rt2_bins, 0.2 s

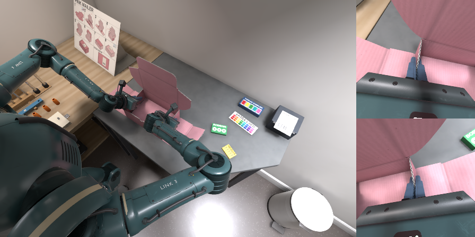R 500 -104 863, 63 1 -78, 1 -100 0, 3. L 498 125 861, 76 1 -65, 2 -100 0, 2. Base. Camera 176 -366 1594, 40 30 -87, 59 -81 0

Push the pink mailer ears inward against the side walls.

0 128 128 128 128 128 128 246 128 128 128 128 128 128 255 128 128 128
